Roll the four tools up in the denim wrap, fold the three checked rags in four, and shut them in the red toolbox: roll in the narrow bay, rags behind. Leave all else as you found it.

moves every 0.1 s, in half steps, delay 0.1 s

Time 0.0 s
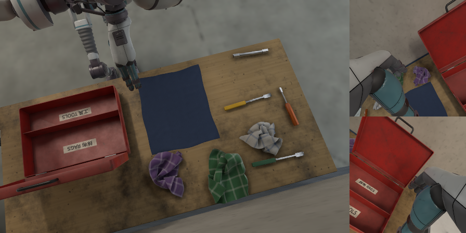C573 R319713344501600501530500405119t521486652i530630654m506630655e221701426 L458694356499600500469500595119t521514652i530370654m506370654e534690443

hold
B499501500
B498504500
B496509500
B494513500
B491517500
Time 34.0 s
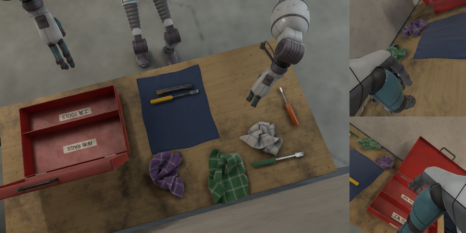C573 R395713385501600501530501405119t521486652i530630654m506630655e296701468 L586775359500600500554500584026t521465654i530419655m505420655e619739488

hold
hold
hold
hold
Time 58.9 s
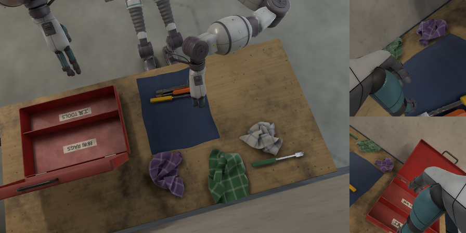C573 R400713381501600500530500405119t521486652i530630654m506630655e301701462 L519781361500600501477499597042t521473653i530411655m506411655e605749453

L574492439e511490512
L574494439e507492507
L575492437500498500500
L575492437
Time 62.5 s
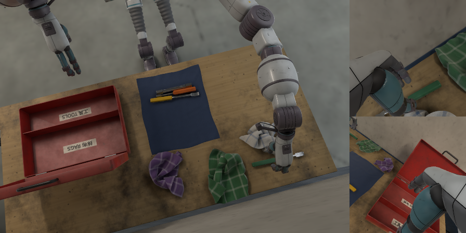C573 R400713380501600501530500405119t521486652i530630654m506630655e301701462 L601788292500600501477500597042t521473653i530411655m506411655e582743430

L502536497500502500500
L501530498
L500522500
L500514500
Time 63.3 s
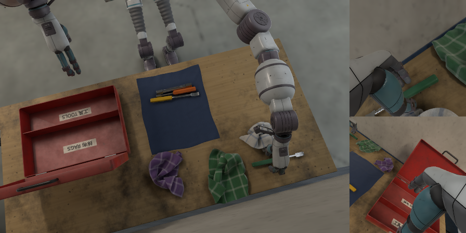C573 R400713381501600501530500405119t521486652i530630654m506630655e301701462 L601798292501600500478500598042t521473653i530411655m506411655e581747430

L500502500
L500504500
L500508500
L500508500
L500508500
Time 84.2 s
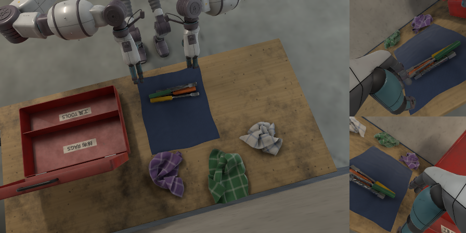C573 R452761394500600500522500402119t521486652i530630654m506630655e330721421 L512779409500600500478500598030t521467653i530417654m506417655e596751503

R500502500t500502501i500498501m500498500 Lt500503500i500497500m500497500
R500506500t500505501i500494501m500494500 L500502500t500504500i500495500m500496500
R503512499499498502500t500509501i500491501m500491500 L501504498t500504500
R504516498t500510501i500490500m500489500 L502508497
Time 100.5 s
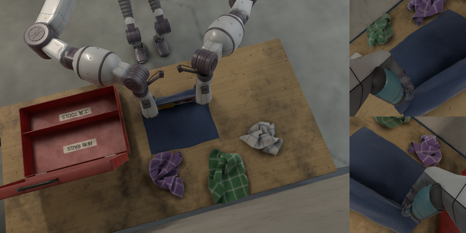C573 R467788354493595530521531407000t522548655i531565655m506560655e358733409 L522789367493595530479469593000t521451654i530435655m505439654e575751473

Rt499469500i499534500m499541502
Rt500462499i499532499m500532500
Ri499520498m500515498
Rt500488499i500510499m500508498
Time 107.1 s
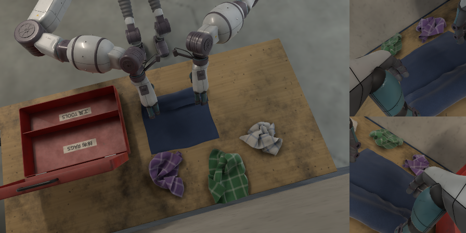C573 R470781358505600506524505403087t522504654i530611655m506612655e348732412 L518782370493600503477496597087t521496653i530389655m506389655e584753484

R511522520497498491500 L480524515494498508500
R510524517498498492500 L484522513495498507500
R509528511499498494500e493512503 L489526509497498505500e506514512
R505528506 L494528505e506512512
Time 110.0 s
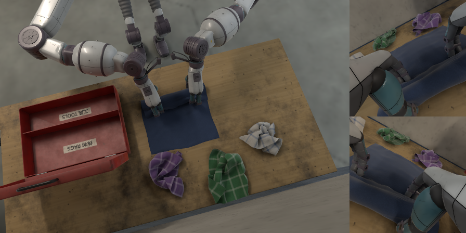C573 R473798363513599503526500403062t521514654i530596655m506596655e345742413 L513799373487599497474500597060t521483653i530406655m506401654e585764490

Rt500504500i500494500m500494500 Li500505500m500505500
Rt500505500i500494500m500494500 Lt501500500i500505500m500501500
Rt500505500i500494500m500494500 Lt500501500i500505500
Rt500501500i500493500m500494500 Li500506500m500498500
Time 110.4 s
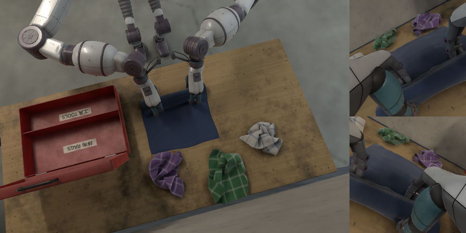C573 R473798363513599503526500403055t521515654i530591655m506591655e345742413 L513798373487599496474500597056t521483653i530409655m506404655e585764490

Ri500493499m500493499 Li500506500
Ri500492499m500493499 Li500503500
Ri500492499m500493499 Lt501493500i500504499m500503500
Rt501503500i500494500 Lt501487499i500507498m500505499
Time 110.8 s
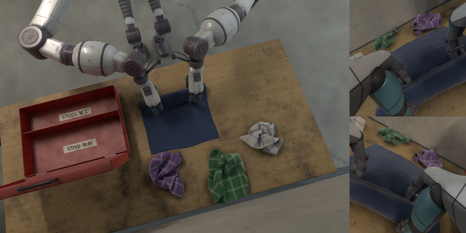C573 R473798363513599503526500403053t520512654i530586655m506585655e345742413 L513798373487599496474500597056t521484653i530412655m506403655e585764490

Ri500499499m500493499 Lt501483499i500510498m500506499
Rm500493499 Lm500505499
Ri500497499m500498499
Rt501510499i500493499m500497498 Lt501486498i500509498m500506499
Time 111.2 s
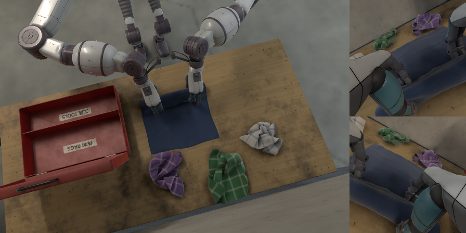C573 R473798363513599503526500403052t521511654i530585654m506583655e345742413 L513798373487599496474500597049t521479653i530415655m506405654e585764490

Rt501515499i500490499m500495498 Lt501485498i500510498m500507499
Rt501519499i500488498m500494498 Lt501484498
Rm500494498
Rt503516499m500494498 Li500510498
Rt504515499i499488498m500493499 Lm500507499
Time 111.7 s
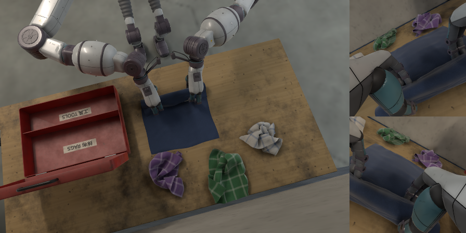C573 R473798363513599503526500403042t518518653i530581655m506580654e345742413 L513798373487599496474500597048t521479653i530416655m506405654e585764490

Rt503512498i499488497m500494499
Rt503512498i499488497m500494499
Rt503511498i500488497m500494499 Li500510497
Rt503510499
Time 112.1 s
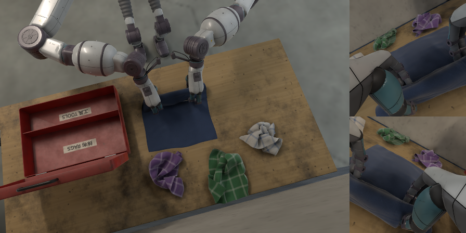C573 R473798363513599503526500403025t519528652i529575654m506573653e345742413 L513798373487599496474500597048t520479653i530416655m506405655e586764490

Rt503511499i500489498m501495500
Rt503512498i500489497m501495499
Rt503513498i500488497m500494499 Lt503483498
Rt503514498i499487497
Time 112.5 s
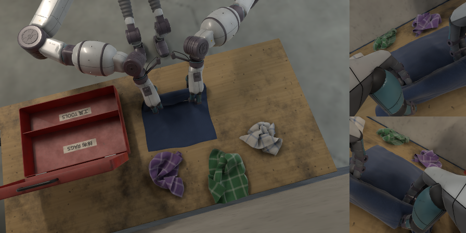C573 R473798362513599503526499403023t519528653i530573655m506571654e345742413 L513798373487599497475500597048t520479653i530416655m506405655e586764490

Rm500494499
Rt503515497i499487496m501493498
Rt503517497i500486496m501492498
hold
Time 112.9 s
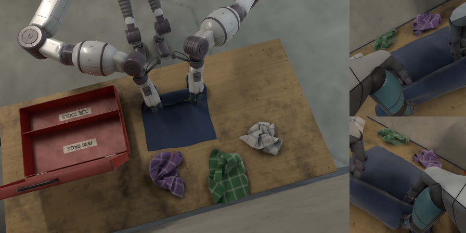C573 R473798362513599503526499403022t519528653i529572655m506570655e345742413 L513798373487599496475500597048t519479653i530416655m506405655e586763490

Lm500508498
Rt503517497i500486495m500493497
Rt503518497i499485495
Ri499486495
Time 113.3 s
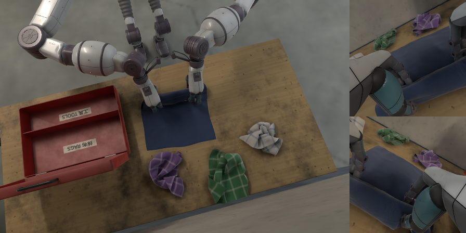C573 R473798362513599503526499403020t520528653i530570656m506568655e345742413 L513798374487599497475500597048t520479653i530416655m506405655e586763490

Rt502512498i499495498m500501499 Lt502489499i499504499m500505499
Rt502500500i500513500m500518501 Lt502499499i499491500m500497499
Rt502490500i500529500m500526501 Lt502508500i499481500m500492500
Rt502486500i500525499m500528499 Lt501510500i500480500m500491500
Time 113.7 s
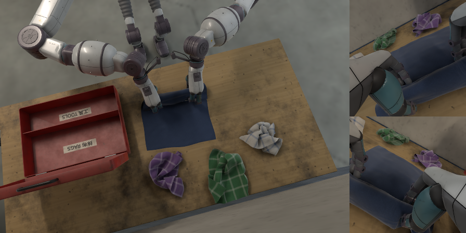C573 R473798363513599503526500403022t520530653i529573656m505572655e345742413 L513798373487599497475500597049t520479653i530415655m505404655e586764490

Rt501486500i500518499m500516499 Lt501510500i500487500m500492500
Rt501493500i500506499m500508499 Lt500504500i500496500
Rt500498500 Lm501500500
Rt500501500
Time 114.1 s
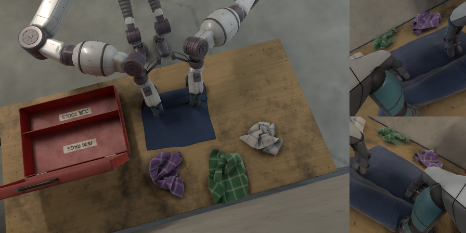C573 R473798363513599503526500403064t521515653i530600655m505599654e345742413 L513799373487599497474500597074t521489653i530396655m505394654e585764490

Rt500502500i500499500 Lm500501500
R500500500
hold
L500498500
R499500502
hold
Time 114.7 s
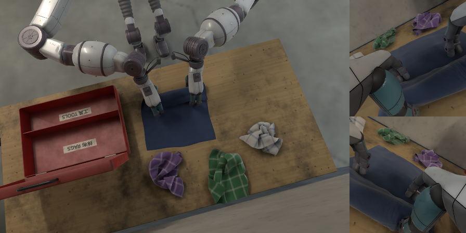C573 R473798363513599503526500403062t521517653i530599655m505599654e345742413 L513799373487599497474500597073t521489653i530396655m506395654e585764490

R499498502
L500498500
hold
hold
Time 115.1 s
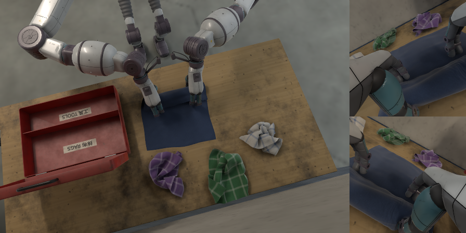C573 R473798363513599503526500403062t521517653i530599655m505599654e345742413 L513798373487599497474500597073t521489653i530396655m506395654e585764490

R499500502
L500498500
R499496502 L500496500
R500492500 L500492500
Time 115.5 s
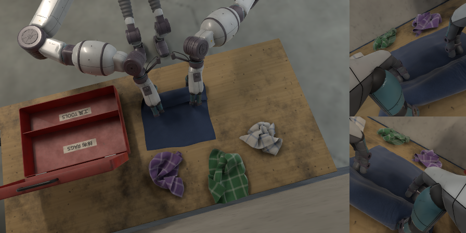C573 R473798363513599503526500403062t521517653i530599655m505599654e345742413 L513798373487599497474500597073t521489653i530396655m506395654e585764490

R500480500 L500482500
R500470500 L500470500
R500462500 L500462500e502478494
R500460500 L500462500e502476494
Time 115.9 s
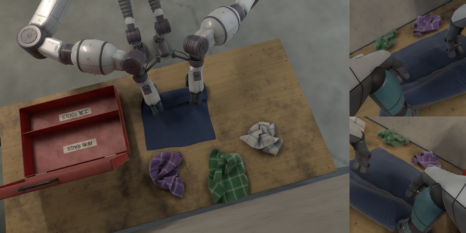C573 R473793363513599503526500403062t521517653i530599655m505599654e344740413 L513794373487599496474500597073t521489653i530396655m506395654e586761489

R500458500 L500460500
R500458500 L501460498
R497460493 L505460493
R494460481 L507460486499500497500
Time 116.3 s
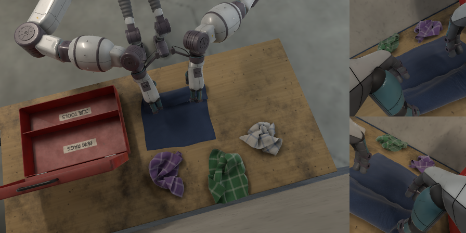C573 R473786363513599503526500403062t521517653i529599655m505599654e345737413 L513787373487599496474500597073t521489653i530396655m506395654e586758488

R487462466499500504500 L511462474501500496500
R482466456 L516466463502500494500
R480466448498500506500e507474497 L523466455502500494500e483470471
R479468446498500506500 L523468455502500494500e483468471
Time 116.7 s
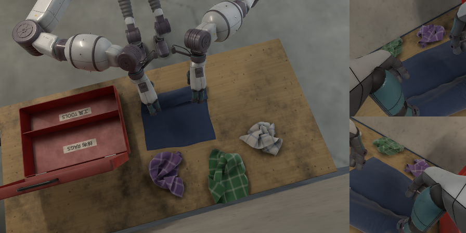C573 R470777356511599503526500403062t521517653i530599655m505599654e345732413 L516778367490599497474500597073t521489653i530396655m506395654e583752482

R482470456498500506500 L519470462502500494500
R486478468 L514480473
R494488481 L506486485
R497496493499500502500 L503496495498500499500
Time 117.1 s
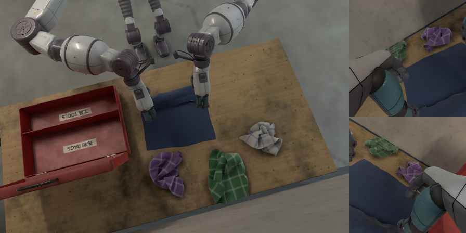C573 R467772348508600502526500403062t521517653i530599655m505599654e346729412 L520773361493600499474499597073t521489653i530396655m506395654e581749479

R500500500
hold
Rt500501500i500498500m500499500 Lt500499500i500501500m500501500
R501504496500502500500t500505500i500495500m500495500 L500502493t500495500i500504500m500505500
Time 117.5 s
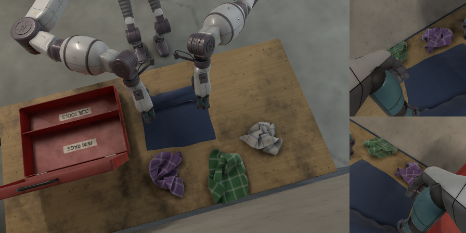C573 R467772347507600502526500403062t521517653i529599655m505599654e346729412 L520772360493600498474500597073t521489653i530396655m506395654e580749479

R504506488t500508500i500492500m500492500 L503504485t500492500i500508500m500508500
R507512476499502502500t500510500i500495500m500490500 L505510472499502497500t500489500i500510500m500510500
R509516465498502503500t500504500i500494500m500495500 L507516459t500489500i500511500m500511500
R512520455498504503500t500503500i500496500m500496500 L509520445501504496500t500490500i500505500m500505500
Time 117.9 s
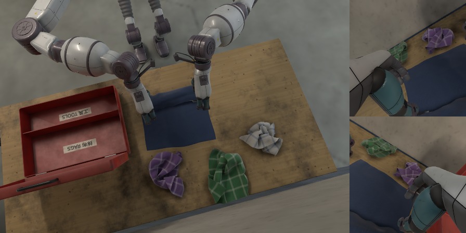C573 R467773344506600502525500403046t522525653i529592655m505590654e350729411 L521774356494600498475500597055t521480653i530405655m506405654e578749476

R515522447498504503500t500499500i500498500m500499500 L510522439501504496500t500498500i500506500m500505500
R514524444498506503500t500505499i500497499m500497499 L511522435499504494500t500498500m500503500e468496468
R516524445497506505500t500502500i500499500m500499500 L511524435498504496500t500500499m500501500e468496468
R514524444497504505500t500503500i500497500 L511524435498504496500t500494499i500504499m500502500e463498465
